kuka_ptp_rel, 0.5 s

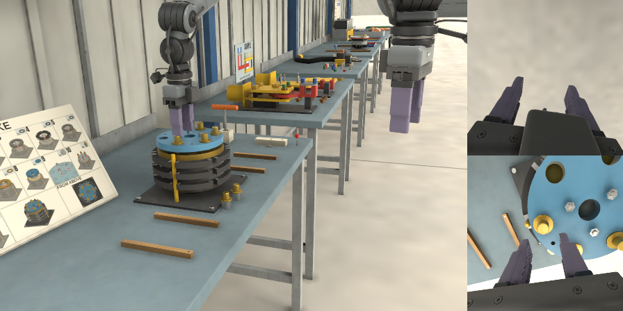R joints 86 55 -110 70 -67 6 5, 522 -480 212, 0 0 -100, -98 -20 0, 42. L joints 103 13 -118 68 -71 21 60, 600 129 332, 0 0 -100, -100 -9 0, 64. Torso joints 608. Base. Camera 1340 369 523, -73 -60 -32, -63 78 -3

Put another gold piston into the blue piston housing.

R: PTP_REL {A1 1.60, A2 -0.02, A3 -1.45, A4 6.30, A5 0.30, A6 -1.32, A7 -14.30}
